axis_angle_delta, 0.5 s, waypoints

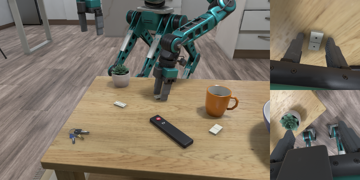R 473 10 242, 0 0 -100, 0 -100 0, 94. L 413 332 16, 15 -8 -98, 45 89 0, 47. Camera 1003 710 428, -66 -57 -49, -65 76 -2

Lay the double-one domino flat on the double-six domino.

right position: 0.0 0.0 0.0
left position: 0.0 0.0 0.0; gripper: 0.0
